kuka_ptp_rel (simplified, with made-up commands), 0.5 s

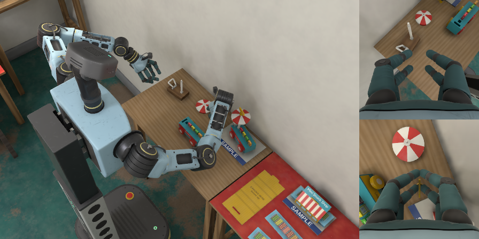R joints 50 15 -51 65 55 -74 59, 587 -54 58, 16 33 -93, 90 -43 0, 0, tips 19 -5 131, 19 8 131, -19 9 131, -19 -7 132. L joints 78 85 -98 122 91 -35 71, 458 240 150, 41 -49 -77, -76 -64 0, 25, tips 19 21 131, 19 -21 131, -19 -21 131, -19 21 131. Torso joints 719. Base. Camera -230 -840 1578, 35 46 -81, 78 -63 -2

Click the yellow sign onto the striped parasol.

R: PTP_REL {A1 2.39, A2 -6.76, A3 -2.88, A4 -2.70, A5 -9.50, A6 -0.15, A7 25.49}
R: GRIP(0.1)
L: PTP_REL {A1 -0.05, A2 -0.05, A3 -0.04, A4 -0.01, A5 -0.13, A6 0.08, A7 0.09}
L: GRIP(25.8)
